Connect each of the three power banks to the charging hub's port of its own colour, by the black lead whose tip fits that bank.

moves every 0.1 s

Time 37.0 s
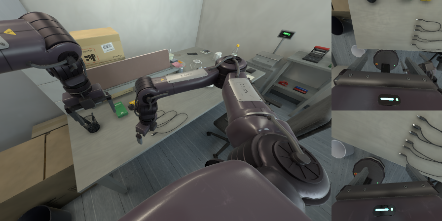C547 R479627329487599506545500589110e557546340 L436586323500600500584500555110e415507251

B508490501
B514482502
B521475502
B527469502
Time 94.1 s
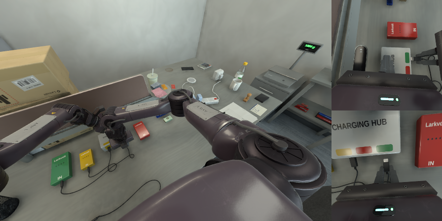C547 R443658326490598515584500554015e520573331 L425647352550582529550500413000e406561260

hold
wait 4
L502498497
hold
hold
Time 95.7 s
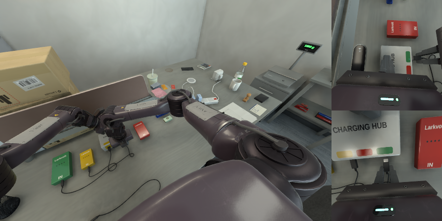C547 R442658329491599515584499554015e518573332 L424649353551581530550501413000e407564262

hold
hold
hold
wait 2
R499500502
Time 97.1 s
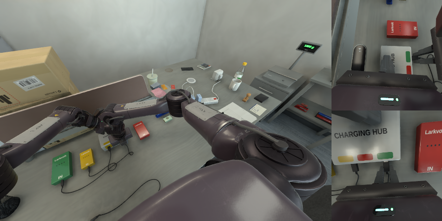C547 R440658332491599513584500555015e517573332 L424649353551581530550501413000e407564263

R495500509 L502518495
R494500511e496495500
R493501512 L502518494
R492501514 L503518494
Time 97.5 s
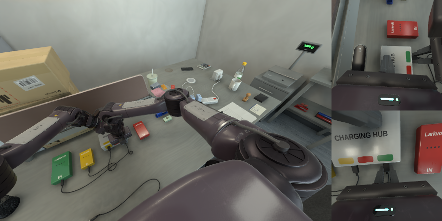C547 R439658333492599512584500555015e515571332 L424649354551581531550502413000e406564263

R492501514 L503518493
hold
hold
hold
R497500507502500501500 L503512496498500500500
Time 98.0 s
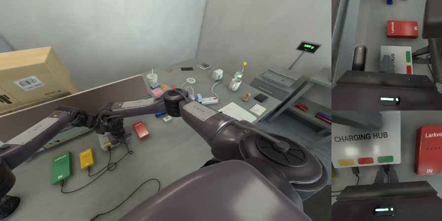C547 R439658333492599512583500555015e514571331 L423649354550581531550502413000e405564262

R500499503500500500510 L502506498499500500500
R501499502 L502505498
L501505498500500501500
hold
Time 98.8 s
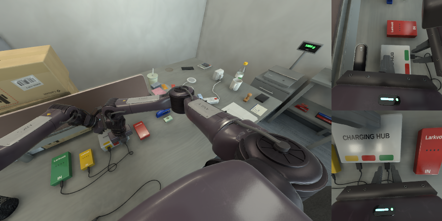C547 R441652330486599504579509560025e523570333 L424644349548582530550502414000e402559256

R524472489485484512500 L499482453496499507500e468481467
R535480490484483513500 L501492445496500507500
R544488493483483514500 L503500443496500506500
R548493495483483514500 L505504442496500505505
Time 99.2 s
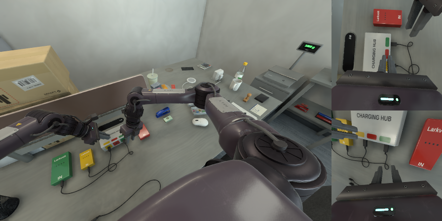C547 R455643327470592476558538572025e549570338 L423640327539589525551502414004e388554239

R549494496483483513500 L505503443496500505500
R549494495483483513500e541496494 L504504442496499505500e486495464
R545493495484485512500 L504504442496499505507e489494466
R534494497488489509500 L504504441495500505500
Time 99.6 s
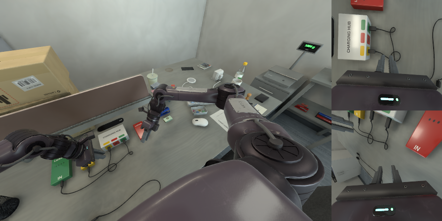C547 R475641326463576446530564571025e569570336 L425642302531593521552501415011e381552221

R522496498493492506500 L504503442495500506500
R511498498497496503500 L503504442496500506500
L503504442496500505504
L504503442496499505500
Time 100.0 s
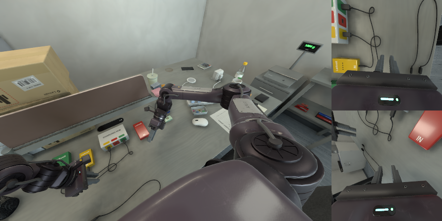C547 R481639325463570439521571568025e572569335 L426643277523596515553501415015e380552203

L504504443496499506500
L504508444496500506500e504501466
L503512448496500505500e506501469
L503515460497500504500
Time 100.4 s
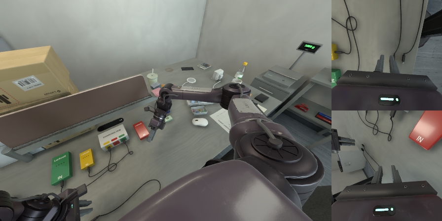C547 R481640325463570439521571568025e571569335 L428647253515598510554500416015e382552187

L502515473497500503500
L501509487
hold
hold
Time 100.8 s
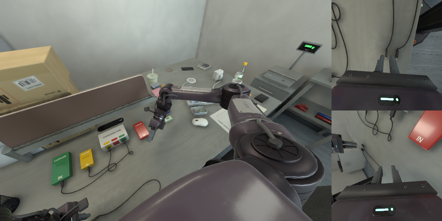C547 R481640325463570439521571568025e571569335 L428651246512599507554500416015e383554184

hold
R501499499
hold
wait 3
R501500498 L500501500
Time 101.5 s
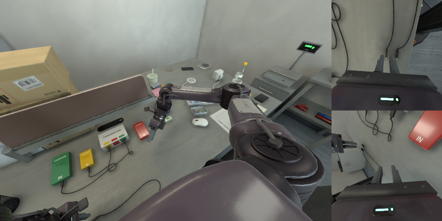C547 R481640325463570439521570568025e571569335 L428651246512599507554500416015e383554184

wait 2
R501499499
hold
L500501499
L496509496
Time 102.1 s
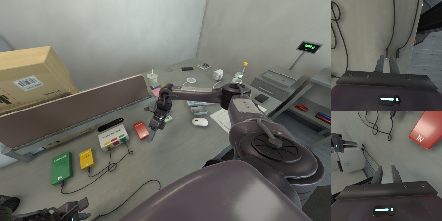C547 R481640325463570439521570568025e572569335 L428652246512599507553500415015e383554184

L492518494
L493521493501500501500
L495519495
L498516498
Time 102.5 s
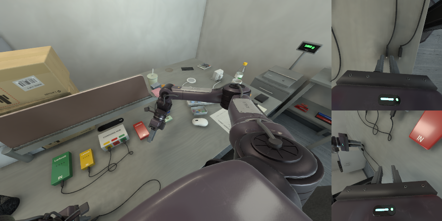C547 R481640325463570439521570568025e572569335 L425661244511599508554501416015e383556182

L500514499
L501508499
hold
hold
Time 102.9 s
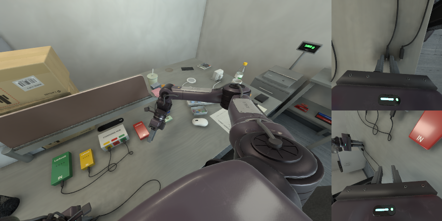C547 R481640325463570439521570568025e572569335 L425664244511599508553501416015e383557183

L500499499500500500485
hold
hold
hold
hold
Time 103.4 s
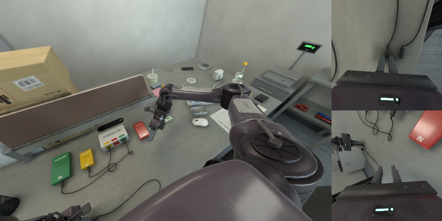C547 R481640325463570439521570568025e572569335 L425664244511599508553500416007e383557183

hold
hold
hold
L503482504505505501500
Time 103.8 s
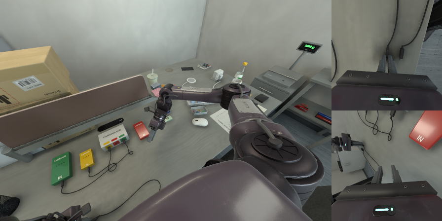C547 R481640325463570439521571568025e572569335 L425663244511599508553501415006e383557183

L507467511510510501500
L516471527514513502500
L526483543515516502500
L532491552515516502500e487504545
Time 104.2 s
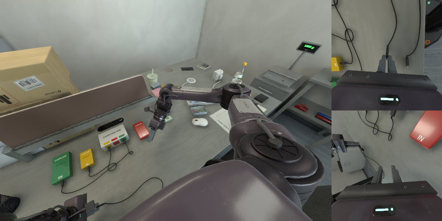C547 R481640325463570439521570568025e572569336 L433653259512596526533521408006e383556183

L533496555515515502500e490507552
L534497554516515502500e494508550
L535497552516515501500
L534497552515515502500
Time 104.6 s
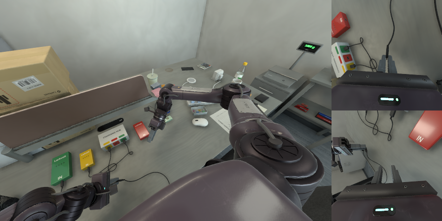C547 R481640325463570439521570568025e572569335 L448652282518588544511543410006e380559205

L534498552515514502500
L534497553515514501500e509513544
L533497552515515502500e512511543
L532497550515515502500e514511539
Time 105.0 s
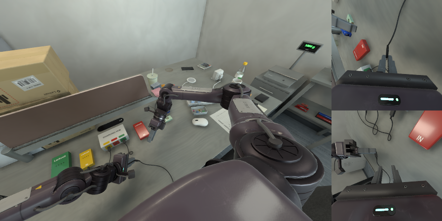C547 R481640325463570439521571568025e572569335 L462650306527578557490561422006e384565225

R500500498 L530497546514513501500e515511534
R497507491 L522497533510509501500
R493514485499499500500 L513498519506505501500
R490517481 L505499508503503500500
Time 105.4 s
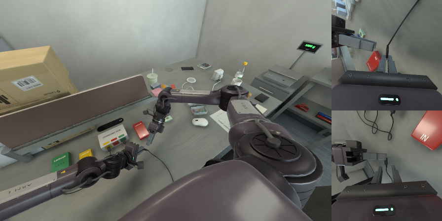C547 R479644321463569438520571567025e570571334 L471649318533570563480570432006e389568236

R489518482
R492515485
R495510489501500500475
R498504494
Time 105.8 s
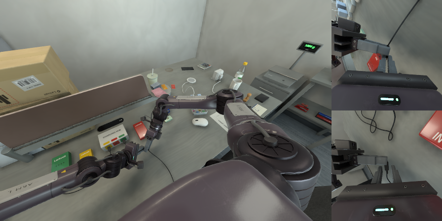C547 R476650315464570438520571568025e568575334 L471649319533570563479571432006e389568236

R499501497
hold
hold
R500499499
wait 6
L500500499500500500511
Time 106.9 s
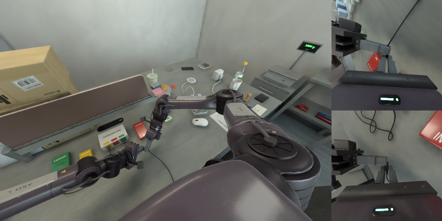C547 R476650315463570438520571568011e568575334 L471649319533570563479571432006e389568236

hold
hold
hold
hold
hold
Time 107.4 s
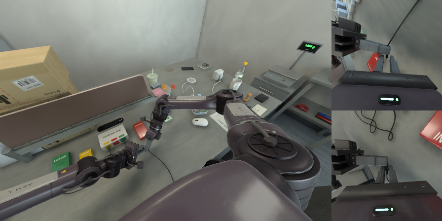C547 R476650315463570438520571568011e568575334 L471650319533570563479570432017e389568236

L494494496498497498500
L484485490492493494500
L479483500487490490495
R499499498 L481488524484487488500e504488514
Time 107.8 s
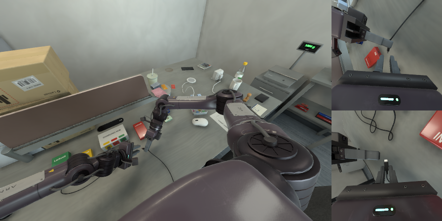C547 R476650316463570438520571568011e568575334 L465645318534574558492564424017e387565233

R499501501502503498500 L486494544482486487492e514492532
R500505506506507495500 L490497553482486487500
R501509510511511492500 L491497555482486487491
R501510511514514490500 L492497553482486487500
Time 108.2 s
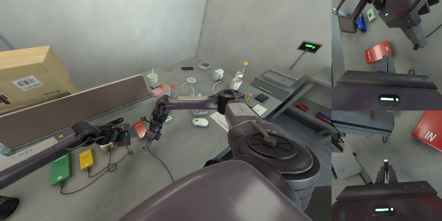C547 R476652318463577448532563571011e570575333 L460644339539581544521539410002e395564247

R501510511515515489500 L493501548484486488495e538501543
R501509511514514490500 L495511539485487489500e541498538
R501508511513513491500 L495516533487488490500e545500538
R501509512514514489500 L497518527489490492500e548507531
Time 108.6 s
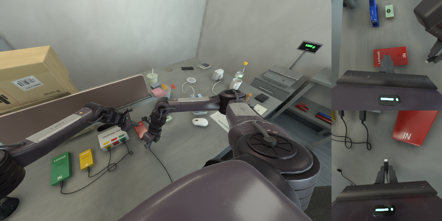C547 R476657323468591474556541572011e570575333 L458648358546582533543511410000e412564265

R500510512515516488500 L499520519491492493500
R500510512516516487500 L499515509495495496500
R499509513516516487500e467502506 L498505502499498499500
R498506511514514490500 L497500499500499500500
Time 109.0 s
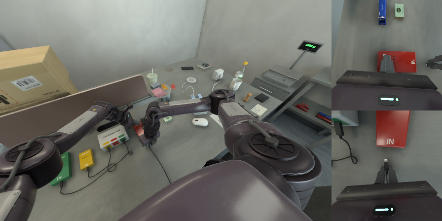C547 R476661329483598502577512562011e559576335 L458654364550582529550500413000e426568271

R498503508511510493500
R499501506506506496500
R499500504502502498500
R498500502
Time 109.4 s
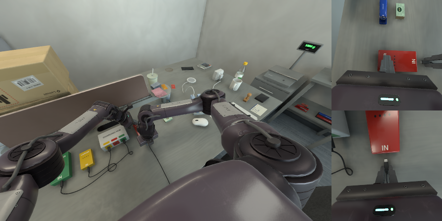C547 R476662333491599514584500555011e553577336 L457654364550582529550500414000e427568271

hold
L500498497
hold
hold
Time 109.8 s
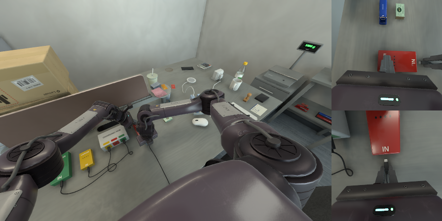C547 R475663333491599514584500555011e552577336 L457654364549582529550500414000e426568271

hold
hold
L500499497
L500498495
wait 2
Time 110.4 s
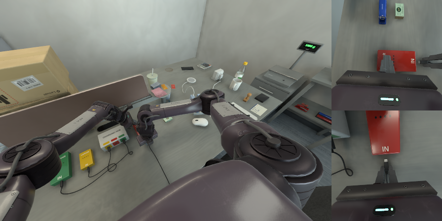C547 R475663333491599514584500555011e552577336 L457654364549582529550500414000e425567271

hold
R499499501 L500504498
R499499504 L500509498
R498499504 L500511498
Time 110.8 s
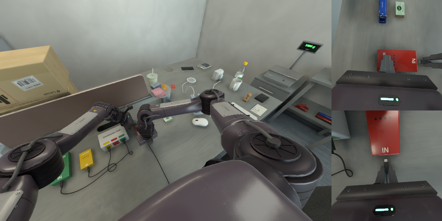C547 R475663334491599514584500555011e552577336 L457656364550582529550500414000e427569271

R499499502500501500500 L500509497
R499500500 L500512495
L500516495
L500517495499500501500
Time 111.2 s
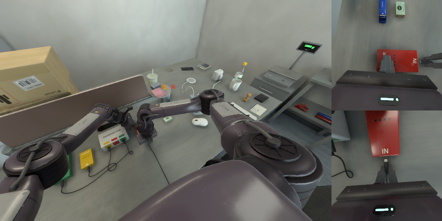C547 R474663336491599514584500554011e551577337 L457657365550581530550501413000e428570273

hold
hold
hold
hold
R500499501
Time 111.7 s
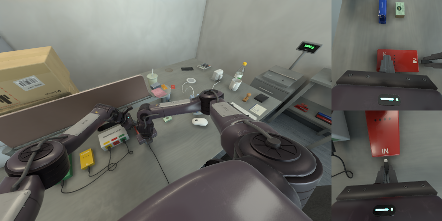C547 R474663336491599514584500554011e551577337 L457657366551581530550501413000e428570273

R500499502
R499499503
hold
R500500501
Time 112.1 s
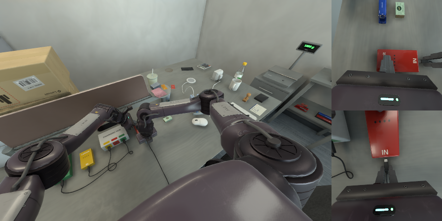C547 R474663337491599514584500554011e551577337 L457657366551581530550501413000e428570273

hold
hold
R498501503
R496501506501500500500
R496501507 L500517494
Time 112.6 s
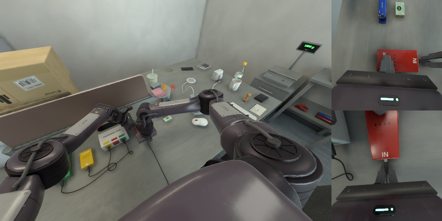C547 R473663338491598515584500554011e550577337 L457657366551581530550501413000e428570273

R496500507 L501517493
R496500507 L502518492
R495500509500500500500 L502518491
R494501511 L503518490
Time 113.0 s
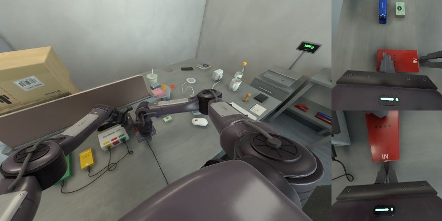C547 R472663339492599513583500555011e549577338 L457657366550581532550503414000e426571273

R493501512 L504519489
hold
hold
R497499505501500501500 L502512493498500500500
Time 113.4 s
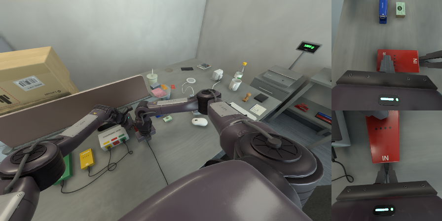C547 R472663340492599513583500555011e548577338 L457657366550580533551504414000e425571272

R500499502500500500510 L500506497499500500500
R500499501 L500505497499500500500
L500505497499500501500
hold
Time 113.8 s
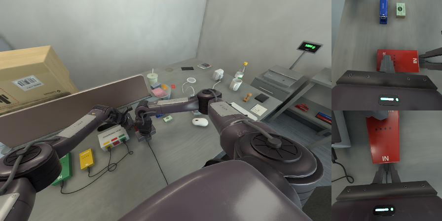C547 R473663339492599513583500555021e549576336 L457656365550580533550504414000e424570270

L500502496
L497489494499500502500
L494473491498500503510
L491459484497499504507
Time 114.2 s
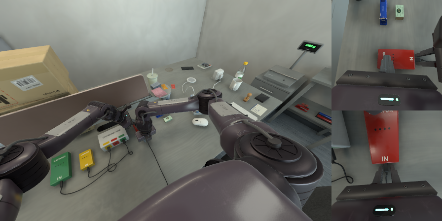C547 R473663338492599513583500555021e550576335 L456649362547582531551503414000e419566268

R500497497500499501500 L489459472496499505500
R501487494496495504500 L489476457496500505500e464479478
R499475490491491507500 L490495446496500505500
R492470485487487510500 L491505441496499505500
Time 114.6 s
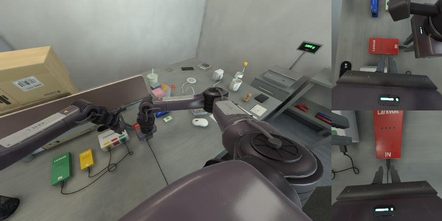C547 R472656336484599502577511563021e555575336 L451641343540588527552503414010e403558258

R483471480484484512504 L491507441496499504500
R472477477483483513500 L490506441497500504500
R463483474483483513506 L490506441497500504505e477495468
R458486472484483513500e475505501 L490506441496500504500e481495468
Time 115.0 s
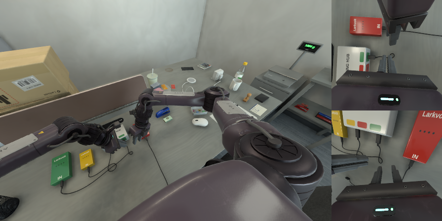C547 R459646325469591471554542573027e555574337 L447643318534591523552502415004e390556241

R458486473484484514500e469504500 L490506442496500505508e483497467
R459486474484484513500e465503498 L491506442496499505500e486498465
R463488475485485512503 L491506441496499505506e487497465
R472490481488489510500 L491505442496500504500
